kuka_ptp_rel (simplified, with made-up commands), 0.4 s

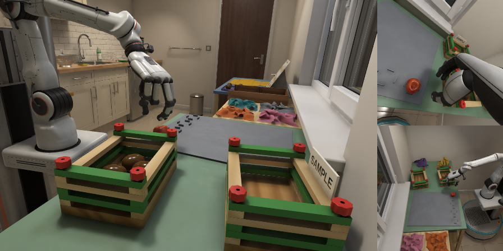R joints 2 -18 123 -35 53 16, 506 -58 133, -7 -6 -100, 92 -38 -4, 54, tips 21 29 177, 34 104 178, 9 104 178, -14 57 94, -31 55 84. Torso joints 348. Base. Camera 765 -777 347, -18 93 -32, 98 20 4

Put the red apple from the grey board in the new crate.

PTP_REL {A1 -4.50, A2 -1.02, A3 5.90, A4 4.96, A5 -10.14, A6 1.91}
